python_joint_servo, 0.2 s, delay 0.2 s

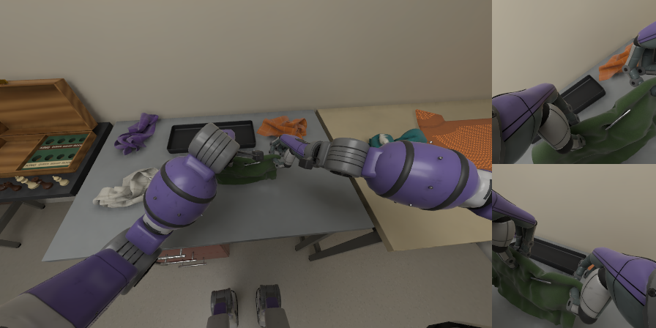R joints 62 64 -67 127 26 -40 77, 447 -118 921, 9 44 -89, 98 12 16, 0, tips 17 37 107, 21 50 108, 6 45 63, -10 43 56. L joints 46 10 -42 121 -5 -100 42, 461 17 933, 10 0 -100, -100 0 -10, 8, tips 15 -23 124, 22 -47 124, 4 -45 125, -12 -47 122. Torso joints 465. Base. Head -5 55. Camera 142 -6 1342, 57 -5 -82, -9 -100 0
right.servo_j([1.074, 1.125, -1.162, 2.215, 0.461, -0.701, 1.338])
right.gripper.move(0.000)
right.move_thumb(0.017, 0.037, 0.107)
right.move_index(0.021, 0.050, 0.108)
right.move_middle(0.006, 0.045, 0.063)
right.move_ring(-0.010, 0.043, 0.056)
left.servo_j([0.795, 0.179, -0.740, 2.113, -0.091, -1.746, 0.735])
left.gripper.move(0.008)
left.move_thumb(0.015, -0.023, 0.124)
left.move_index(0.022, -0.047, 0.124)
left.move_middle(0.004, -0.045, 0.125)
left.move_ring(-0.012, -0.047, 0.122)
torso.move(0.465)
base.move(0.000, 0.000, 0.000)
head.move(-0.086, 0.958)

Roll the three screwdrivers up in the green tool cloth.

right.servo_j([1.129, 0.954, -1.158, 2.095, 0.430, -0.754, 1.302])
right.move_thumb(0.018, 0.044, 0.103)
right.move_index(0.021, 0.044, 0.104)
right.move_ring(-0.010, 0.042, 0.056)
left.servo_j([0.841, 0.270, -0.675, 2.052, -0.008, -1.618, 0.717])
left.gripper.move(0.000)
left.move_thumb(0.016, -0.036, 0.122)
left.move_index(0.021, -0.042, 0.122)
left.move_middle(0.004, -0.044, 0.124)
left.move_ring(-0.012, -0.046, 0.121)
